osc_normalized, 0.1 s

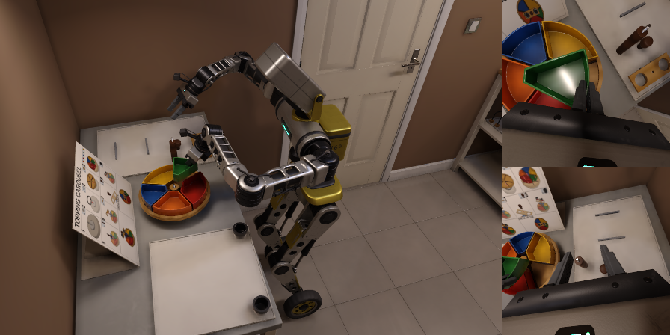R 512 -284 236, 71 9 -70, 13 -99 0, 52. L 480 -48 159, 39 -33 -86, -66 -75 0, 4. Base. Camera 579 1116 1188, -21 -71 -68, -97 26 3

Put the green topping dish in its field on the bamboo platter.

[0.000, 0.000, 0.000, 0.000, 0.000, 0.000, 0.05, -0.021, -0.077, -0.051, 0.002, 0.005, -0.018, 1.00, 0.000, 0.000, 0.000]
